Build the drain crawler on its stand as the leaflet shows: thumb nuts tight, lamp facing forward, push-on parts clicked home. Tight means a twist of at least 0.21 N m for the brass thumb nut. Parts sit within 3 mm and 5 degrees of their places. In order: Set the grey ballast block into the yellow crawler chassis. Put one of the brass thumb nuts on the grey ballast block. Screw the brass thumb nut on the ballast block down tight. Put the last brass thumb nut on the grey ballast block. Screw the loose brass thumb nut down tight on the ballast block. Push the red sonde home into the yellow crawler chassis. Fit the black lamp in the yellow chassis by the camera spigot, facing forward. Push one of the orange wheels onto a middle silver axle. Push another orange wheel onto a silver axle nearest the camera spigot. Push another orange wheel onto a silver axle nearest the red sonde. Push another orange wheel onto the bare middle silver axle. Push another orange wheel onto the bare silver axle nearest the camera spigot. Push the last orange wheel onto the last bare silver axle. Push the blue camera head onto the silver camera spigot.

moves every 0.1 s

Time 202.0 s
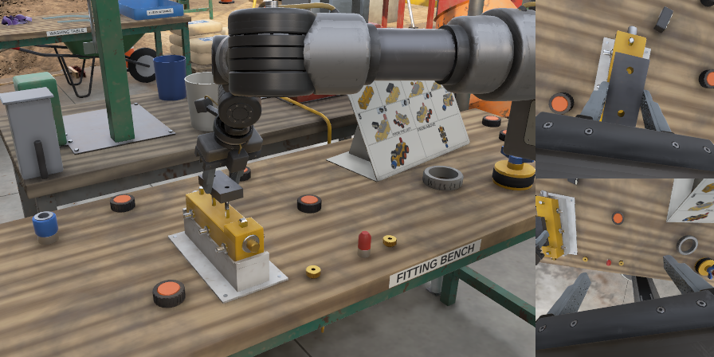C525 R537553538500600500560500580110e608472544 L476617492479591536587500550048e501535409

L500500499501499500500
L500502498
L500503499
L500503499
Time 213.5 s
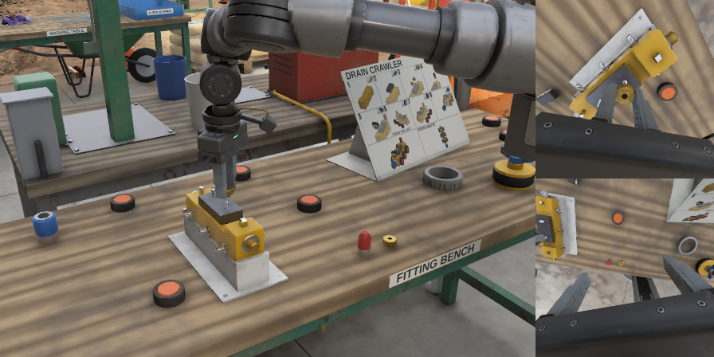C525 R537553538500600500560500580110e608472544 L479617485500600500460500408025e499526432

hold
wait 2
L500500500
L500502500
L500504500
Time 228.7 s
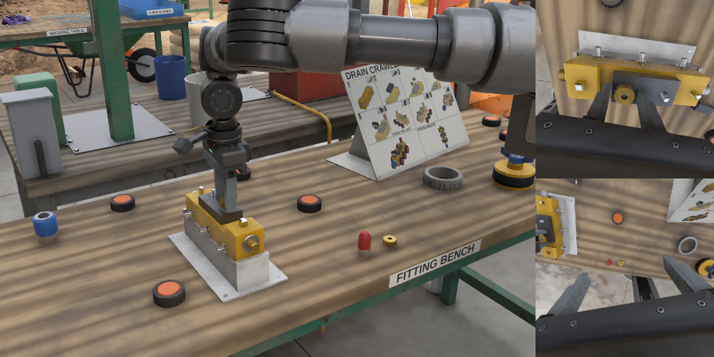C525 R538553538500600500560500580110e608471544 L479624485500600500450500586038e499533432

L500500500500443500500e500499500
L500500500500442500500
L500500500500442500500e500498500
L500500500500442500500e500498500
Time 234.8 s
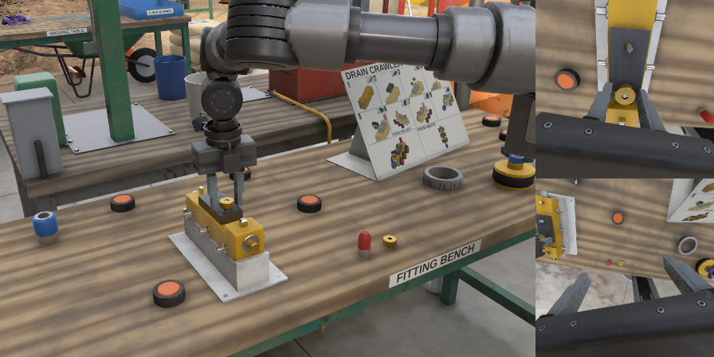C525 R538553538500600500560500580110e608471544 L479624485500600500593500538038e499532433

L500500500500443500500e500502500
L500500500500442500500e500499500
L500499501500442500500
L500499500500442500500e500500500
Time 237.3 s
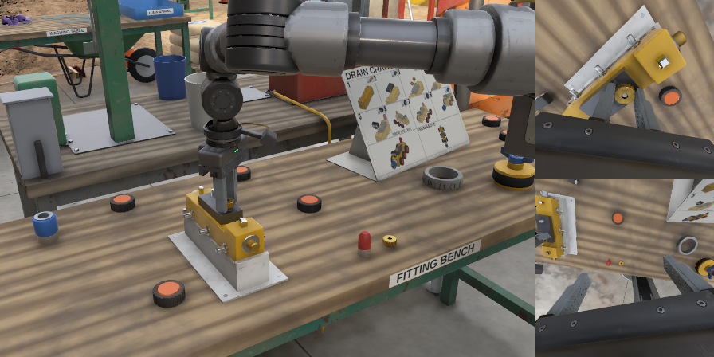C525 R538553538500600500560500580110e608471544 L479624485500600500460500408029e498534432

hold
hold
L500500500500505500500
L500500500500525500500e501492503
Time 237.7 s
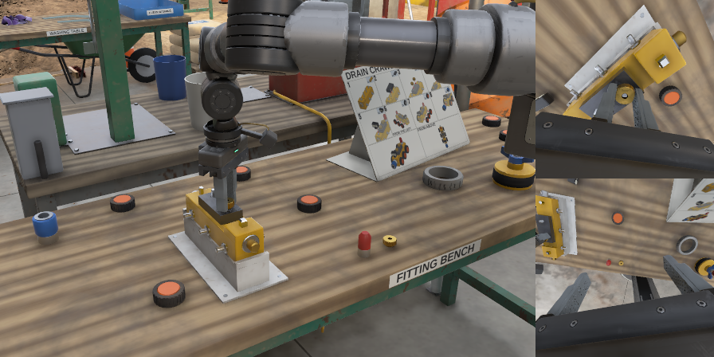C525 R538553538500600500560500580110e608471544 L479624485500600500459500409025e498534432

L500500500500545500500
L500500500500555500500
L500500500500557500500
L500500500500558500500
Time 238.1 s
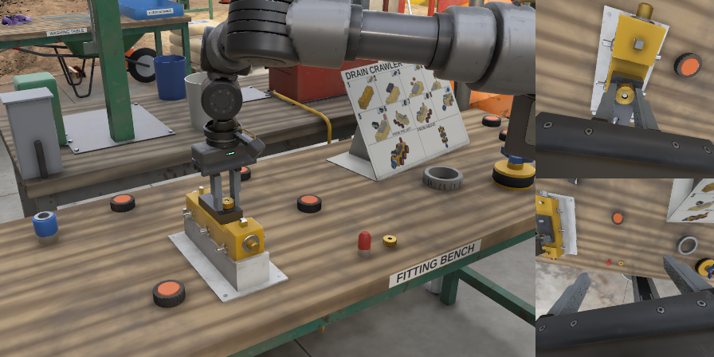C525 R538553538500600500560500580110e608472544 L479624485500600500415500447025e499530433

L500500499500558500500e501490504
L500500499500557500500
L500500499500558500500e501495503
L500500499500558500500
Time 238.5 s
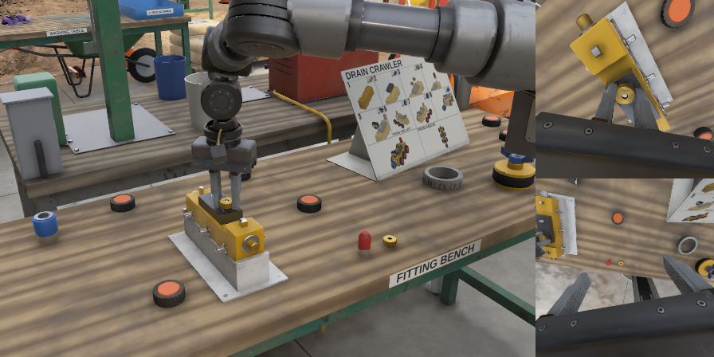C525 R538553538500600500560500580110e608471544 L479624485500600500403500525025e499527434

L500500499500558500500e500501500
L500500500500557500500
L499500500500557500500e500501501
L499500500500558500500
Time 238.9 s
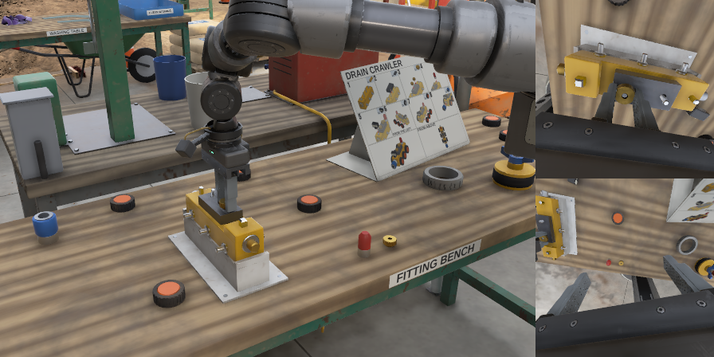C525 R538553538500600500560500580110e608472544 L479624485500600500459500591025e499527434

L499500500500558500500e500500501
L499500500500558500500e499503499
L499500500500558500500
L499500500500558500500e500501500
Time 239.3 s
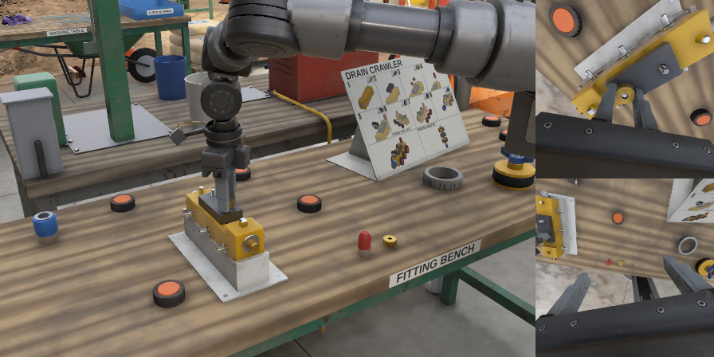C525 R538553538500600500560500580110e608471544 L479624485501600500539500592025e499527434

L499500500500557501500
L499500500500557500500e500501499
L499500500500558500500
L500500500500558500500e500501500
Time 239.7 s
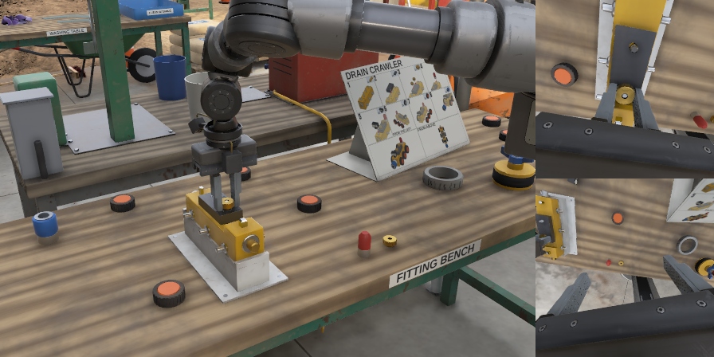C525 R538553538500600500560500580110e608472544 L479624485500600500593500537025e499527435

L500500501500558500500
L500500501500558500500e500500501
L500500501500558500500e499503498
L500500501500558500500
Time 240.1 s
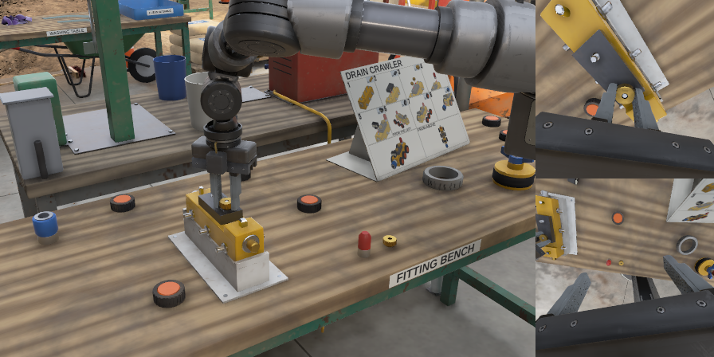C525 R538552538500600500560500580110e608472544 L479624485500600500591500458025e499527434

L500500500500553500500
L500500500500533500500
L500500500500513500500
hold
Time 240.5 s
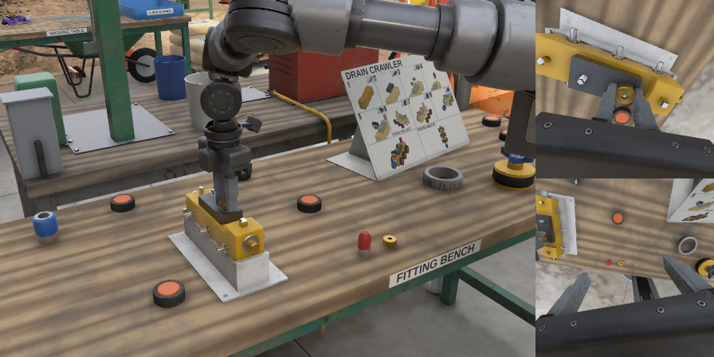C525 R538553538500600500560500580110e608471544 L479625485500600500560500420025e499526435

hold
L500500500500500500513
hold
hold
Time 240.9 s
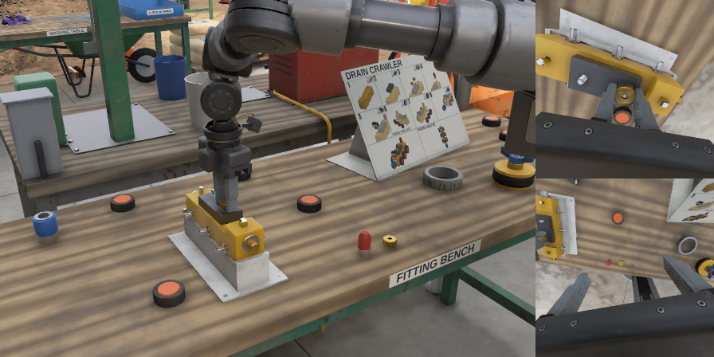C525 R538553538500600500560500580110e608471544 L479625485500600500560500420033e499526435

hold
hold
hold
L501500500500495500500
L501500501500476500500
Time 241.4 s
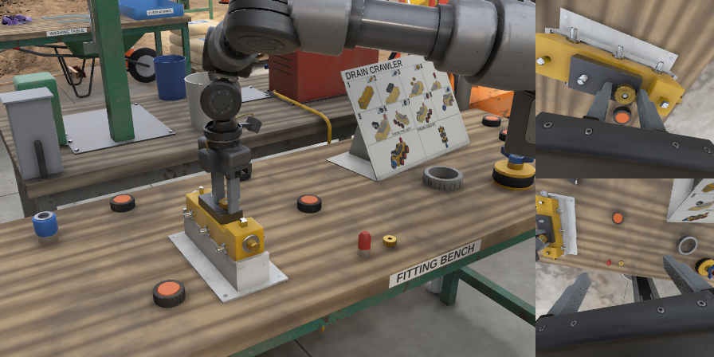C525 R538553538500600500560500580110e608471544 L479625485500600500560500420038e499526435

L500500501500456500500
L500500500500444500500
L500500499500442500500
L500499499500442500500e499507496
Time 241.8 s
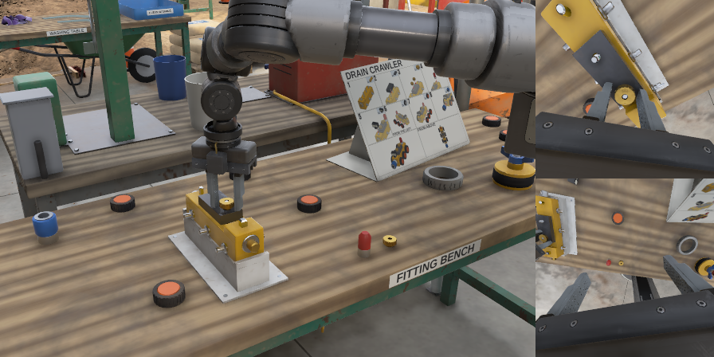C525 R538553538500600500560500580110e608471544 L479625485500600500598500478038e499530433

L500500500500443500500
L501500501500442501500
L501500500500442500500
L500500500500443500500e500501500
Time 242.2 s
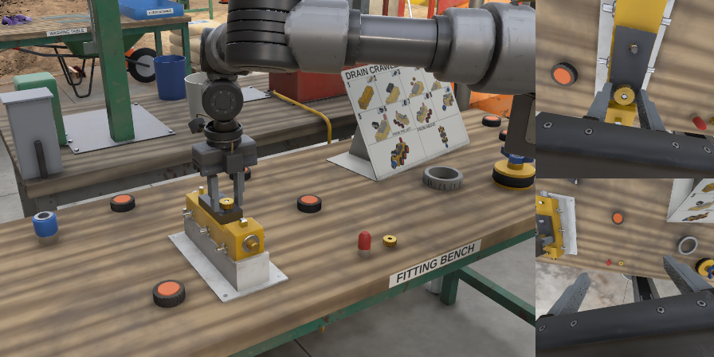C525 R538553538500600500560500580110e608471544 L479625485500600500588500547038e498534432

L500500500500443500500
L500499500500442500500e500497500
L500499500500442500500e500498500
L500500500500442500500
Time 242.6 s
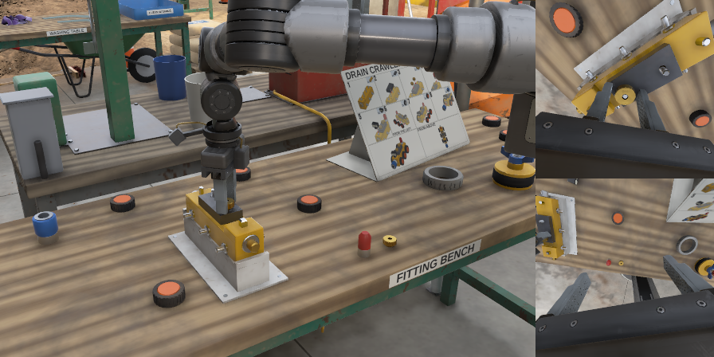C525 R538552538500600500560500580110e608471544 L479624485500600500518500598038e498533432

L501500500500442500500e500500500
L500500500500442500500
L500500500500442500500e501495503
L501500500500442500500
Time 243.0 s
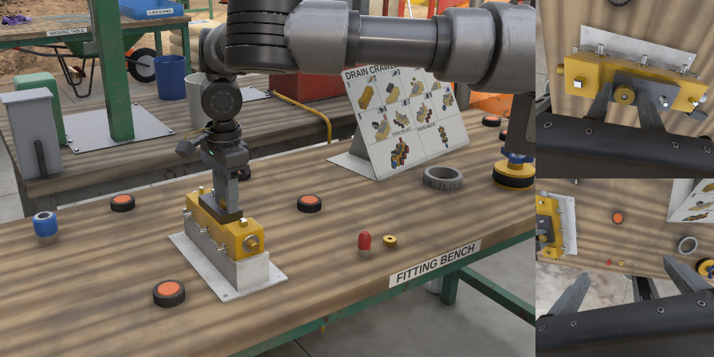C525 R538553538500600500560500580110e608471544 L479625485500600500441500581038e499533432

L501499501500443500500e500501500
L500499500500443500500e500499501
L500500500500442500500
L500500500500442500500e500501500
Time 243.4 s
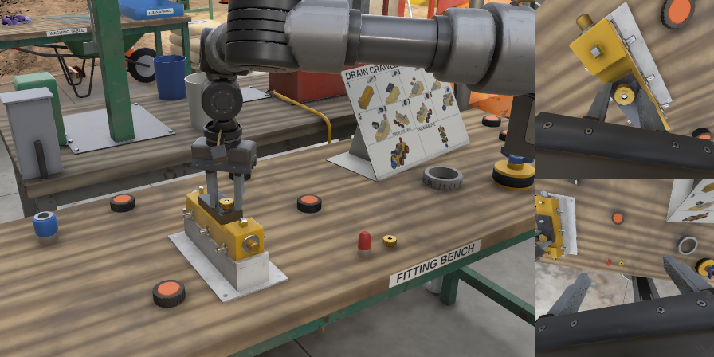C525 R538553538500600500560500580110e608472544 L479625485500600500403500524038e499533432

L500500500500442500500e500499500
L500500500500442500500
L501499500500442500500e500498500
L501500500500442500500
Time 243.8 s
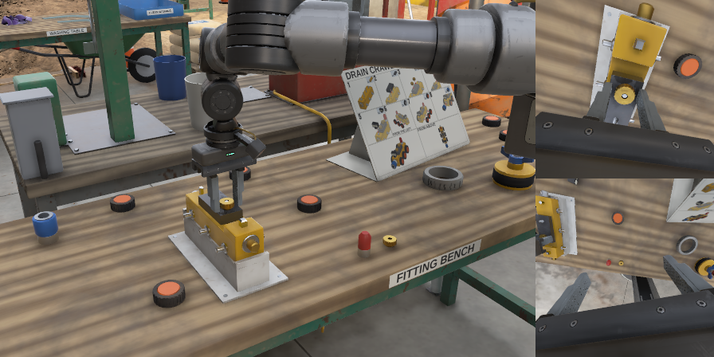C525 R538553538500600500560500580110e608471544 L479625485500600500416500446038e498533432

L500500500500448500500e500501500
L500500500500467500500
hold
hold
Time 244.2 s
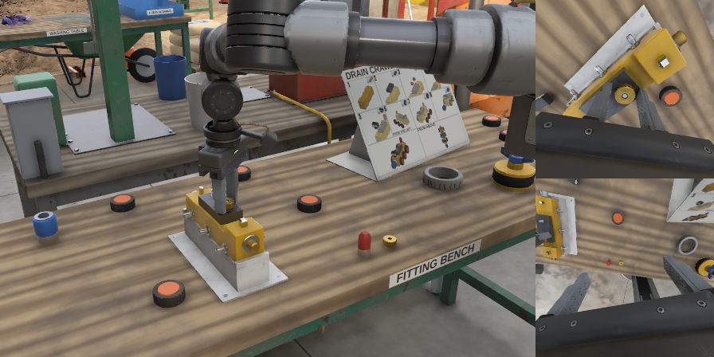C525 R538553538500600500560500580110e608472544 L479624485500600500460500408038e498534432

L501500500500500500462
hold
L500500500
hold
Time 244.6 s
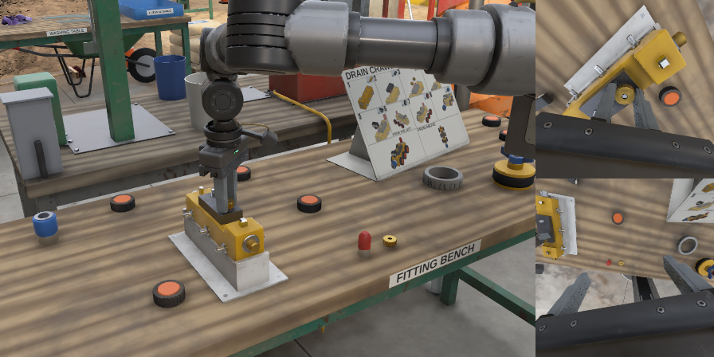C525 R538553538500600500560500580110e608472544 L479625485500600500460500408026e498534432

L500500500500505500500
L500500500500523500500
L500500500500542500500
L500500500500553500500
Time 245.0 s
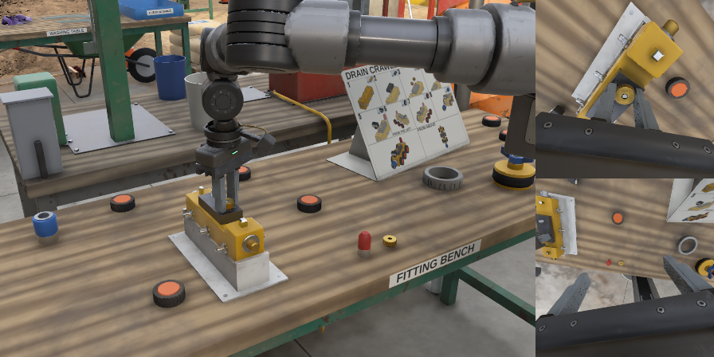C525 R538553538500600500560500580110e608472544 L479625485500600500443500418026e499533432

L500500500500555500500e501491503
L500500500500555500500
L500500500500555500500e502487506
L500500500499555500500
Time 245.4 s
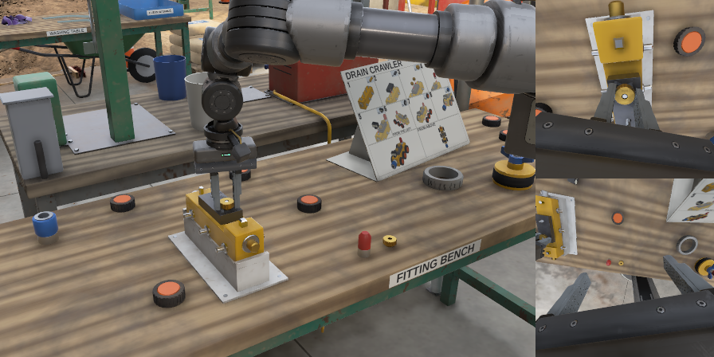C525 R538553538500600500560500580110e608472544 L479625485500600500402500480026e499529433

L500500500499555500500
L500500500500554500500e500500501
L500500500500554500500
L500500500500555500500e499504499
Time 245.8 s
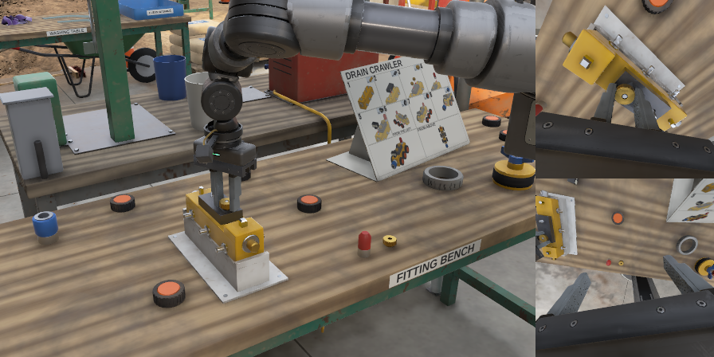C525 R538553538500600500560500580110e608472544 L479625485500600500421500561026e499527434

L500500500499555500500
L500500500499555500500e500501502
L500500500499555500500
L500500500499555500500
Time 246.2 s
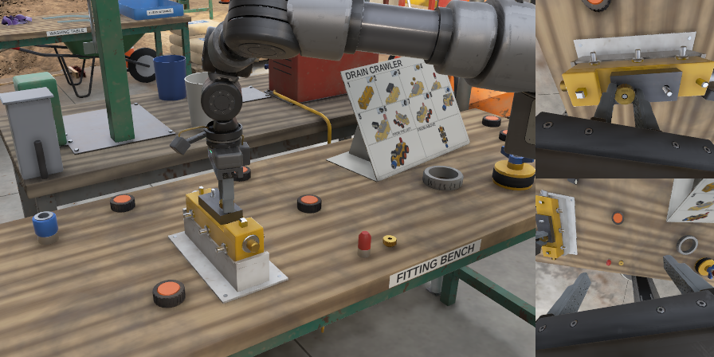C525 R538553538500600500560500580110e608472544 L479625485500600500486500599026e499527434

L500500500499552500500e500501501
L500500500499542500500
L500500500499532500500
L500500500500526500500
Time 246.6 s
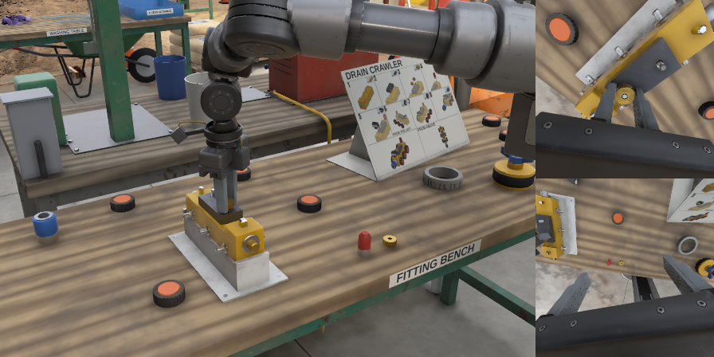C525 R538553538500600500560500580110e608472544 L479625485500600500544500590026e499527434

L500500500500525500500e500501501
L500500500500525500500e499505499
L500500500500525500500
L500500500500525500500
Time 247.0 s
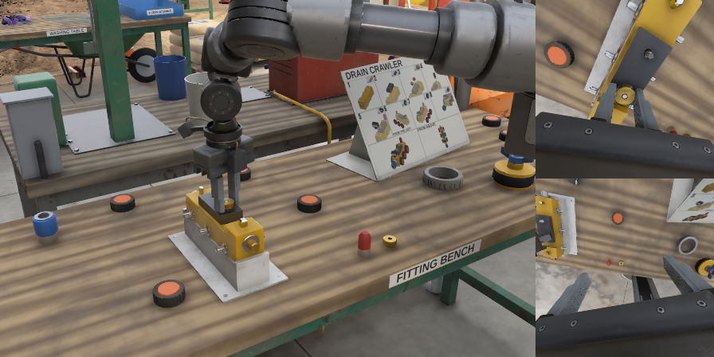C525 R538553538500600500560500580110e608471544 L479625485500600500569500572026e499528434

L500500500500525500500
L500500500500524500500
L500500500500524500500e500502500
L500500500500525500500
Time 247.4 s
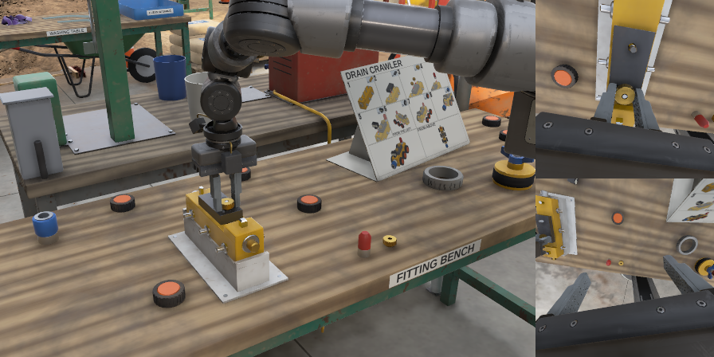C525 R538553538500600500560500580110e608472544 L479625485500600500592500540026e499527434

L500500500500525500500
L500500500500525500500
L500500500500525500500
L500500500500525500500e499504499
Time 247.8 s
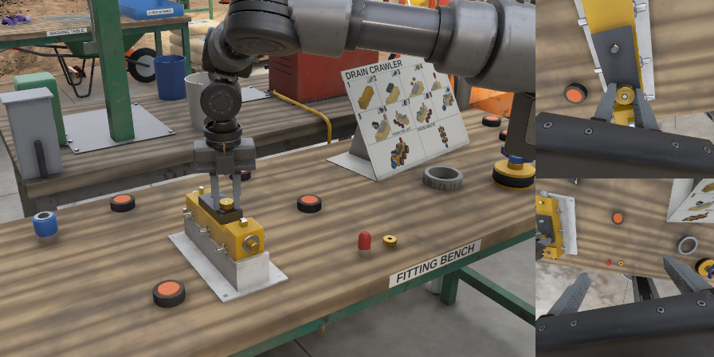C525 R538553538500600500560500580110e608472544 L479625485500600500600500506026e499526435

L500500500500525500500
L500500500500525500500
L500500500500525500500
L500500500500492500500
